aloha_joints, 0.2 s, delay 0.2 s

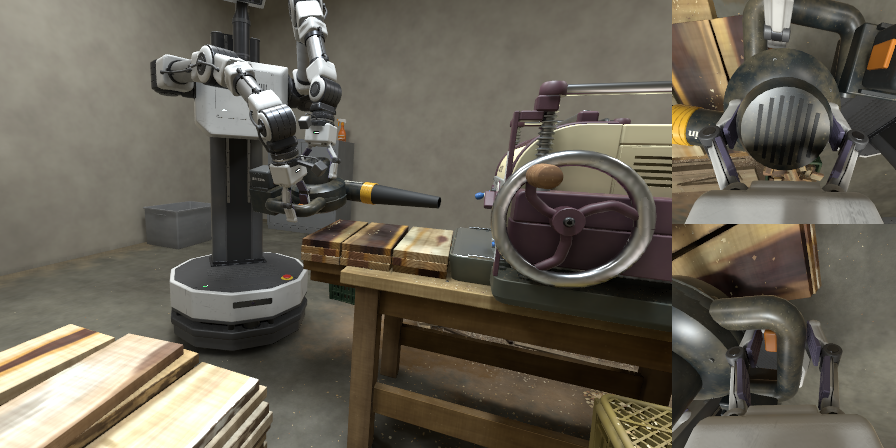R joints 92 -21 36 25 -63 -27, 634 51 599, -22 31 -92, 53 -76 -39, 50. L joints 126 -17 99 38 -25 -70, 567 120 684, 7 -11 -99, -77 -64 2, 83. Torso joints 467. Camera 1441 -204 728, -90 40 -19, 40 92 4
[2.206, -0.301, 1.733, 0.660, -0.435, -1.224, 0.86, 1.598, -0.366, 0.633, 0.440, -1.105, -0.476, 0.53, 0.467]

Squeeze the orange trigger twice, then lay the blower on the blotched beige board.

[2.214, -0.293, 1.735, 0.671, -0.453, -1.241, 0.76, 1.600, -0.366, 0.636, 0.441, -1.105, -0.475, 0.25, 0.468]
